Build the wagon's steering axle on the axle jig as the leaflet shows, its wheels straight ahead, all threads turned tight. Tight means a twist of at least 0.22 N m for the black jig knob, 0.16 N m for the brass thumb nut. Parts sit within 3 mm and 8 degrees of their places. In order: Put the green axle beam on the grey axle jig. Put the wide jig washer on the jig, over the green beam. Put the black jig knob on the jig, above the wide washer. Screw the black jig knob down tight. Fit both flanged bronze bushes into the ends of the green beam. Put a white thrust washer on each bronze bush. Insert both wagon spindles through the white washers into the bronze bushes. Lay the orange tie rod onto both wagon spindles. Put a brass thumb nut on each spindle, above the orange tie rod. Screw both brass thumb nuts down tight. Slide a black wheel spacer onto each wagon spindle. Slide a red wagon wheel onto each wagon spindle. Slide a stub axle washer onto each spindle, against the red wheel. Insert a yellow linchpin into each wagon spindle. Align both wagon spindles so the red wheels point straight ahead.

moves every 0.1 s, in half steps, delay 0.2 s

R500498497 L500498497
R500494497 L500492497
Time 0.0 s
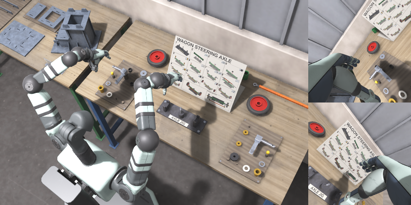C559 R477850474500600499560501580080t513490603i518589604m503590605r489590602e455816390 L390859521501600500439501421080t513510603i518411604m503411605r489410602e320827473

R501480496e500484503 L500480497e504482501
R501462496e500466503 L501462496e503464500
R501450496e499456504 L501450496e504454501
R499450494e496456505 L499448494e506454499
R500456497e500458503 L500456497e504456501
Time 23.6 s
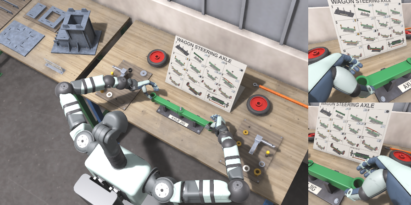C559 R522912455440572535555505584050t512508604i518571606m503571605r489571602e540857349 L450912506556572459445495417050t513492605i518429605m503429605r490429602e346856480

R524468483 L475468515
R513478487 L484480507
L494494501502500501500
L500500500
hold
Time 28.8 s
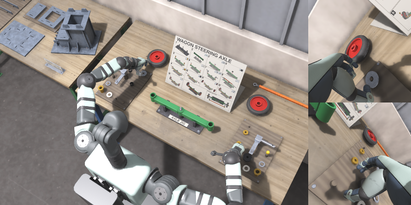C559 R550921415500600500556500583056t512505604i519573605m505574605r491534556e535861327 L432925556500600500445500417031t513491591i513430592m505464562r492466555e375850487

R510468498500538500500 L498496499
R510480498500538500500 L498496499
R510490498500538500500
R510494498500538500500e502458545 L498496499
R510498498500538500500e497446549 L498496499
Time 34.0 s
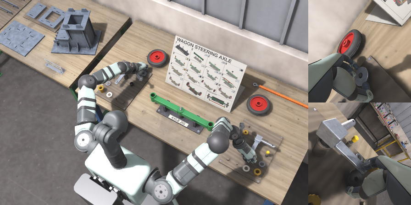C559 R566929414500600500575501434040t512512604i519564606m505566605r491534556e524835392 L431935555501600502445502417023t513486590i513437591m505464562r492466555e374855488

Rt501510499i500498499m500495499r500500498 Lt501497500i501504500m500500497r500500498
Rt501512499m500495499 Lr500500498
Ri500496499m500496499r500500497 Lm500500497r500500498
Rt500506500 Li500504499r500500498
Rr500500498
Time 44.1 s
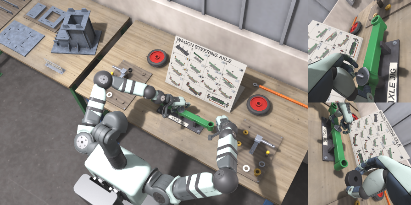C559 R533896438500600500489500599038t513513604i520563606m505564605r491535549e526822348 L486917481505600503404506471032t513492592i513430593m505465559r492466555e399838480

L497492495m500497506
L498484493m500497505
L498476496
L498470499m500500498
L497466500m500501496
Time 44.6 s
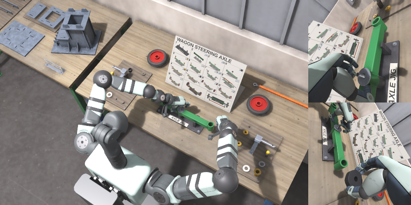C559 R533896438500600500489500599038t513513604i520563606m505564605r491535549e526822348 L486915481505600502404505471033t513492592i513430593m505462567r492466555e399837479

L497466500m500501495
L497468500m500501497
L497478497
L497488500
hold
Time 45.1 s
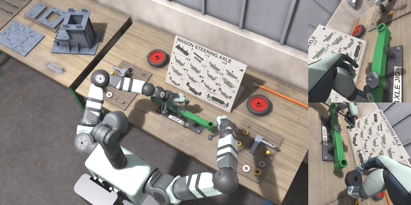C559 R533896438500600500489500599038t513513604i520563606m505564605r491535549e526822348 L486907481505600503404505471033t513492592i513430593m505463563r492466555e397832477

hold
hold
L497500497
L494496498
L479474506500496500500
L459454518500492500500e458482502
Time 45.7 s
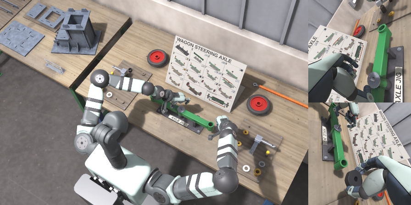C559 R533896438500600500489500599038t513513604i520563606m505564605r491535549e526822348 L486906481505600503404505471033t513492592i513430593m505463562r492466555e397832477

L429462530500486500500e435488507
L407486538499480502500
L397500545499478502500
R495498503500498500500t499506499 L397504545499478502500
R479500516500494500500 L398506543499478502500
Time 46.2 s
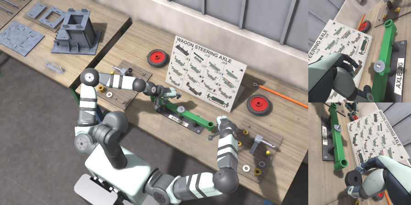C559 R533896438500600500489500599038t513513604i520563606m505564605r491535549e526822348 L473900486504600502408505462033t513492592i513430593m505463562r492466555e384829478

R459500531500488500500 L398506543499478502500e412522498
R440500549500482500500 L397506545499480502500e411528495
R425500563500478500500 L397506545499480502500e415530490
R419500568500476500500 L397504545499478502500e417530484
R416502568500476500500 L395506544500478503500e421536480
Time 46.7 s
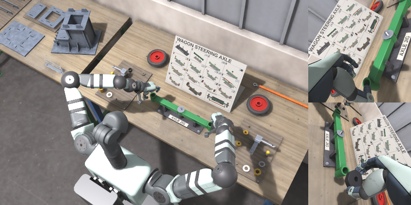C559 R526896444499600500481500598038t512513604i520563606m505564605r491535549e525821355 L447902497503600502417504445033t513492592i513430593m505463562r492466555e360833477

R417502567500474500500 L398506543500478503500e425540478
R419502565500474500500 L399504542499478502500e429546476
R420500567503476500500 L399504542499478502500
R421502565503476500500 L399504542500478503500
R427502562500476500500 L405504541500480503500
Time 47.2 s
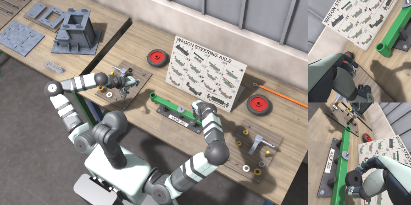C559 R505897462500600499459501591038t512513604i520563606m505564605r491535549e520819376 L420904509502600501429502430033t513492592i513430593m505463562r492466555e338843472

R433504557500478500500 L413504537499480502500
R449510541500484500500 L426502530499484502500
R466516526502490501500t501506499 L444500521500488503500
R486512511 L470498509
L492498501502496501500
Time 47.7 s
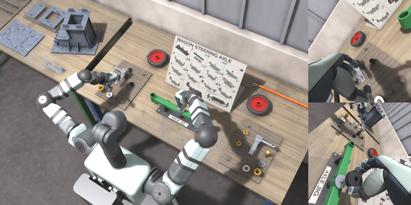C559 R486899478500600499442501581038t512513604i520563606m505564605r491535549e512822394 L396906519501600499442500418033t513492592i513430593m505463562r492466555e325856465

hold
L501498496500500500500
hold
hold
hold
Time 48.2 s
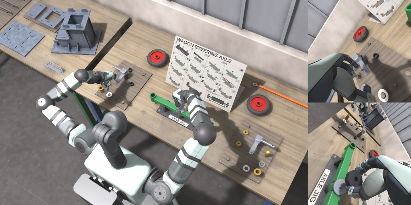C559 R484901480500600499441500580038t512513604i520563606m505564605r491535549e511823396 L392906521500600500445500416033t513492592i513430593m505463562r492466555e324858464

hold
R502498494 L504496495
R504498495 L504496495
R504498495
L501498496
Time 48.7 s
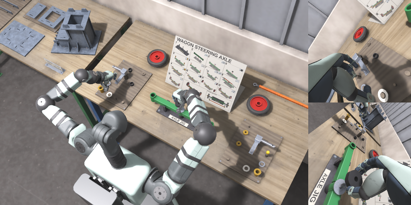C559 R484901480500600499441500580038t512513604i520563606m505564605r491535549e511823396 L392906521500600500445500417033t513492592i513430593m505463562r492466555e324858464

hold
hold
R503510493501498498500
R504520488503498497500
R504522488503500497500t502506500
R503518493
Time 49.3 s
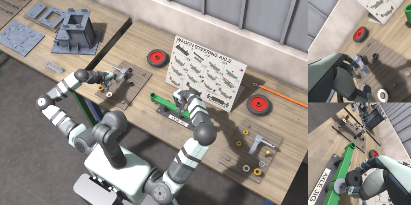C559 R485901479500600500440500580038t512513604i520563606m505564605r491535549e512823396 L392906520500600500445500417033t513492592i513430593m505463562r492466555e324858464

hold
hold
R501498496
hold
Rt499507499
R501502498
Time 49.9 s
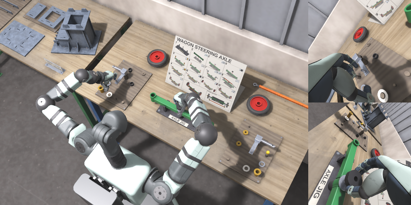C559 R486905478502600501440500580038t514513604i520563606m505564605r491535549e512824396 L392906520500600500445500417033t513492592i513430593m505463562r492466555e324858464

R502504501
R503506503
R502504501
R501506498
R500506497
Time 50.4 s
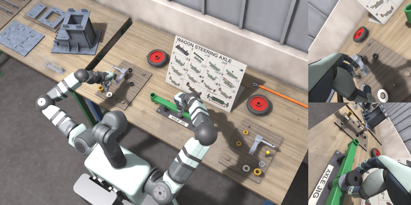C559 R486906479501600501440500580037t513513604i520563606m505564605r491535549e512825397 L392906520500600500445500417033t513492592i513430593m505463562r492466555e324858464

R501506496
R501504496
hold
hold
hold
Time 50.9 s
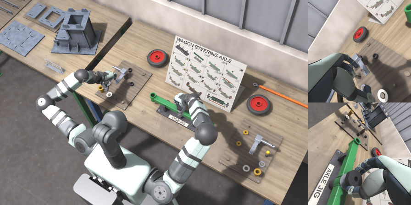C559 R486908479501600501440500580037t513513604i520563606m505564605r491535549e513826398 L392906520500600500445500417033t513492592i513430593m505463562r492466555e324858464

R500504497500500497500t500510499i500494499m500495499
R500510497501500496500t501512498m500494498r500501499
R500508497t501513498i499492499m500493498r500501498
hold
R501502496t501514497m500493498
Rt501513498
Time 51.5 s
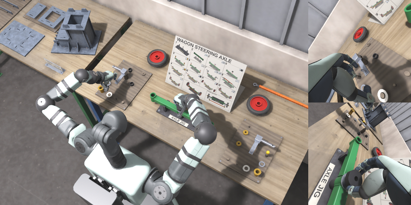C559 R486909479503600501440501580036t513514604i520563605m505564605r491535548e512826398 L392906520500600500445500417033t513492592i513430593m505463562r492466555e324858464

R501502496500508500500t501516497i499491498m500492498
R500502497502546501500t501518497i499490498m500491498e498494496
R500502497502588501500
R501502496503608503500t502518497
R501502496503614503500
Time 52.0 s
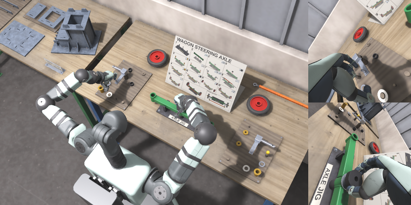C559 R486910479503600501458500591036t512514604i520562605m505563605r491536547e512825398 L392906520500600500445500417033t513492592i513430593m505463562r492466555e324858464

R500502497503614503500
R500502497503614500500
R501502496503614500500
R501502496504608501500
R499502494504572501500
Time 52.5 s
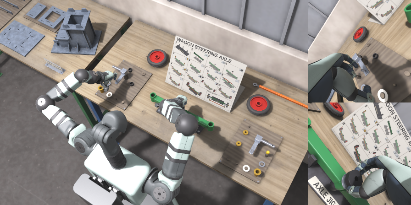C559 R486910479503600500555498584036t512515604i520562606m505564605r491536547e494820406 L392906520500600500445500417033t513492592i513430593m505463562r492466555e324858464

hold
Rt504517497r500501499
hold
Rt502513498i499492498m500493498
Rt500504500i500497500m500498500r500499501
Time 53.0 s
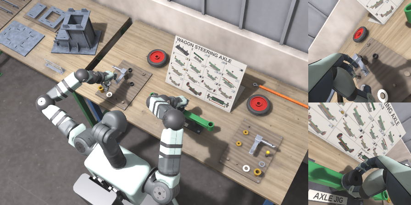C559 R486910479503600501584497554036t513515604i520563606m505564605r491536547e481823414 L392906520500600500445500417033t513492592i513430593m505463562r492466555e324858464

Rt499500500i499500500m500501500r500499501
Rt499499500i500501500
Rt499499500m500501500
Rt499499500i500501500
Rt499497500i500502500m500503500
Rt500494500i500508500m500507500r500499502
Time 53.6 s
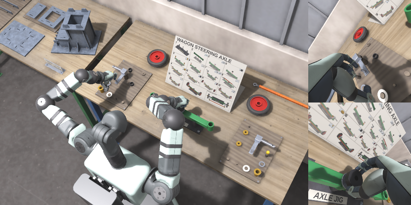C559 R486910479503600501584497554039t512513605i520565606m505566605r491536547e481823414 L392906520500600500445500417033t513492592i513430593m505463562r492466555e324858464

Rt500492500i500510500m500510500r500499504
Rt501494500i500507500m500506500r500498505
Rm500502500r500499505
Rr500499504
Ri500499500
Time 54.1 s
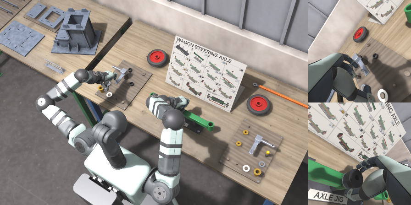C559 R486910479503600501584497554056t512506605i520574606m505575606r491534552e481823414 L392906520500600500445500417033t513492592i513430593m505463562r492466555e324858464

Rr500500502
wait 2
R510496526497486503500
R517492552498470506500
R523494555499462504500
R524496540502462501500
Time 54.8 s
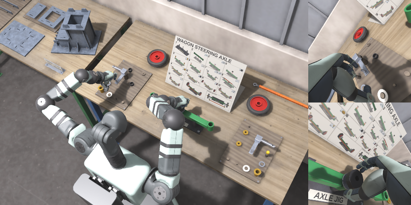C559 R486910481502600500582498557056t513505605i520573606m505574606r491534555e482824414 L392906520500600500445500417033t513492592i513430593m505463562r492466555e324858464

R529498521502462501500t498506500e544506490
R535498505501462498500t496507500e552502480
R533500485501462498500t492507500
R524500471500460500500t489504500
R504500460500460500500t487497500
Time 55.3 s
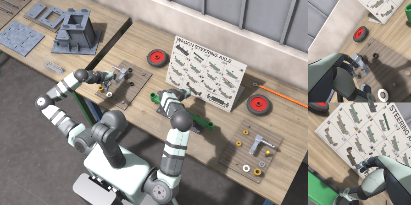C559 R491909491500600500558500581057t523504604i520573606m505574606r491534555e491825412 L392906521500600499445500417033t513492592i513430593m505463562r492466555e324858464

R481502456500458500500t488491500
R461500466500458500500t492487500
R448500478500460500500t498486500
R446500497500460500500t503488500
R449500512500460500500t508492501
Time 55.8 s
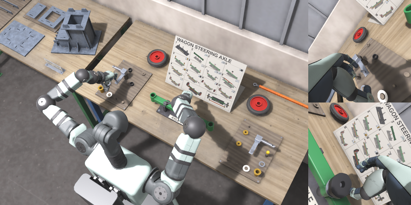C559 R492909484500600500527500596049t504512604i520574606m505574606r491534555e501822403 L393905520500600500445500417033t513492592i513430593m505463562r492466555e324858464

R460498527500462500500t511498501
R473498537502462501500t512504502
R494500539502462501500t508510501
R513502531502462501500t501512501
R528500513502462501500t496513501
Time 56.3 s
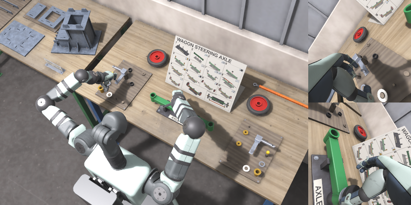C559 R480909487501600500492500600068t515493604i520573606m505574606r491534555e501824405 L392905520500600500445500417033t513492592i513430593m505463562r492466555e324858464

R535500495501460498500t491510500
R533502475501460498500t488503500
R522504461500460500500t489495500
R505504450500462500500t490487501
R483502445497460500500t495482501
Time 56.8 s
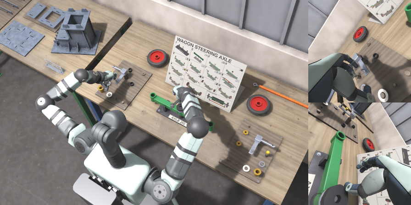C559 R484909491500600501458500591042t519519603i520573606m505574606r491534555e506828405 L392906521500600499445500417033t513492592i513430593m505463562r492466555e324858464

R465502451497460500500t501482501
R449502464499460502500t508486501
R447500486500462500500t511494501
R449500502500460500500t511501501
R462500518500460500500t508507501
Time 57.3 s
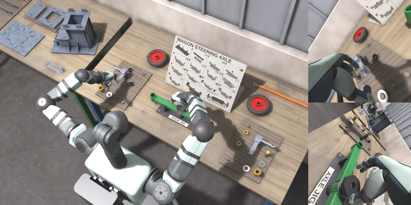C559 R482910481500600500430500571063t503498603i520573606m505574606r491534555e509827402 L393905520500600500445500417033t513492592i513430593m505463562r492466555e324858464

R477500528500460500500t502511501
R500500528502462501500t495511500
R519502524502462501500t489510500
R536504509502460501500t486504500
R542504493500462500500t484495501
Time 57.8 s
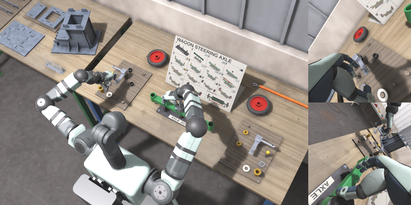C559 R473909484500600500410501543058t529503603i520573606m505574606r491534555e504833410 L392906520500600500445500417033t513492592i513430593m505463562r492466555e324858464

R533504485500476500500t487489501
Rt491484501
Rt497485500
Rt500488500
Rt503491500
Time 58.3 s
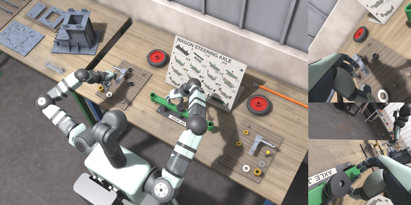C559 R480910486500600500402500520050t507511604i520573606m505574606r491534555e504839413 L393906521500600499445500417033t513492592i513430593m505463562r492466555e324858464

R504500485500490500500t505494500
R514500467500474500500t507496500
R512498453500464500500t508498501
R502498447500462500500t509501501
R483498455500470500500t508503501
